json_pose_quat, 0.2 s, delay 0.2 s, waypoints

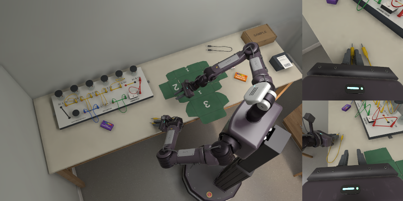R 524 -61 1002, 46 61 -64, 80 -60 0, 27. L 545 156 875, 72 25 -64, 33 -94 0, 13. Base. Camera 130 720 2612, 28 -36 -89, -78 -62 0
{"right": {"position": [0.524, -0.061, 1.002], "rotation": [0.188, -0.812, -0.404, -0.377], "gripper": 0.027}, "left": {"position": [0.545, 0.156, 0.875], "rotation": [0.070, -0.894, -0.151, -0.417], "gripper": 0.013}, "base": [0.000, 0.000, 0.000]}

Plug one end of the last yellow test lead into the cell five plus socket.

{"right": {"position": [0.525, -0.060, 1.002], "rotation": [0.188, -0.813, -0.402, -0.377]}, "left": {"position": [0.545, 0.157, 0.875], "gripper": 0.000}, "base": [0.001, 0.001, 0.000]}
